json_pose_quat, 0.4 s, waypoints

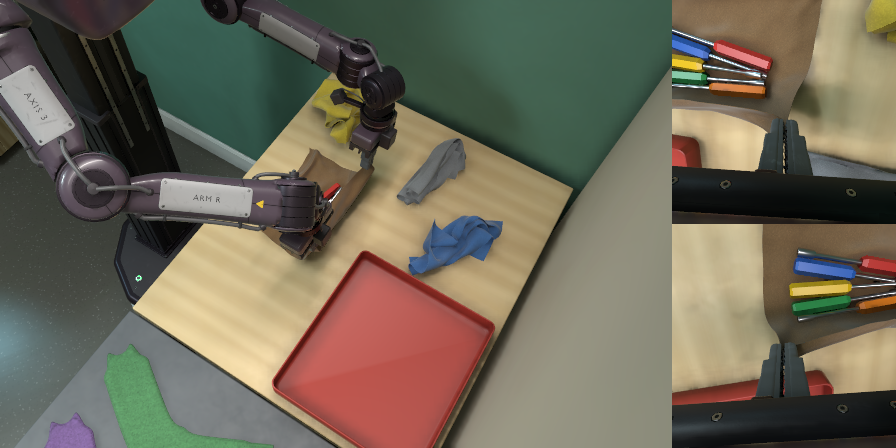R 488 -65 892, 0 14 -99, 1 99 14, 2. L 482 162 900, -1 -14 -99, 0 99 -14, 2. Base. Camera 799 -510 1957, -24 42 -88, 85 53 2
{"right": {"position": [0.488, -0.065, 0.892], "rotation": [0.000, 0.004, 0.997, 0.071], "gripper": 0.002}, "left": {"position": [0.482, 0.162, 0.900], "rotation": [0.003, -0.001, -0.998, 0.070], "gripper": 0.002}, "base": [0.000, 0.000, 0.000]}

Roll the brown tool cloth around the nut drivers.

{"right": {"position": [0.492, -0.066, 0.888], "rotation": [-0.001, -0.001, 0.997, 0.071], "gripper": 0.000}, "left": {"position": [0.474, 0.164, 0.908], "rotation": [-0.003, -0.002, -0.997, 0.072], "gripper": 0.000}}
